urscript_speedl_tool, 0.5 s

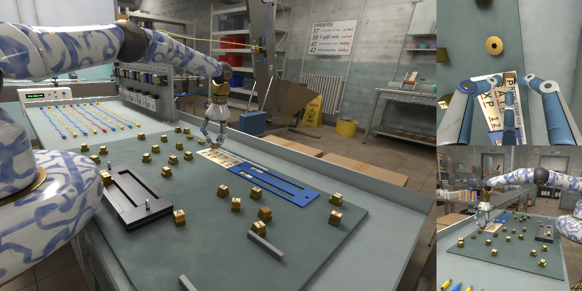R 3 300 852, -5 100 9, 100 4 4, 29, tips 0 -23 147, 20 11 147, -20 11 147. Base. Camera 346, 2 35 94, 100 -4 0

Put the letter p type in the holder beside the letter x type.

speedl(in_tool([-0.001, 0.001, 0.013, 0.00, 0.00, 0.00]), a=5)
rq_move(250)
set_thumb([0.000, 0.014, -0.003])
set_index([-0.015, -0.008, -0.004])
set_middle([0.016, -0.009, -0.005])
set_base([0.000, 0.000, 0.000])
